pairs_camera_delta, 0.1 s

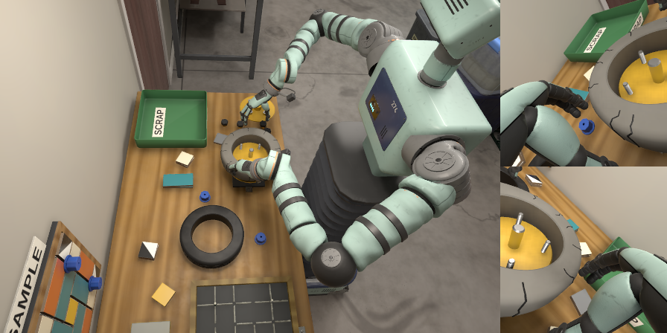R 22 -168 1176, -2 69 72, -97 15 -18, 68, tips 14 -1 105, 21 79 105, 6 79 105. L -12 31 1037, 1 44 90, 90 39 -20, 68, tips 14 1 105, 21 -80 106, 5 -79 105. Base. Camera 1898, 9 -56 -83

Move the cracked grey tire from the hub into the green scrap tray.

R: position x=-1 y=-4 z=-14 rotation rx=+8.7 ry=-9.8 rz=-11.8 grip=-9 thumb thumb_x=-2 thumb_y=+5 thumb_z=+0 index index_x=-1 index_y=-4 index_z=+0 middle middle_x=+0 middle_y=-4 middle_z=+0 | L: position x=+5 y=-12 z=-6 rotation rx=-9.3 ry=+4.8 rz=+13.9 grip=-11 thumb thumb_x=-2 thumb_y=-5 thumb_z=+0 index index_x=-1 index_y=+10 index_z=+0 middle middle_x=+0 middle_y=+4 middle_z=+0 | base forward=+0 left=+0 turn_left=+0.0
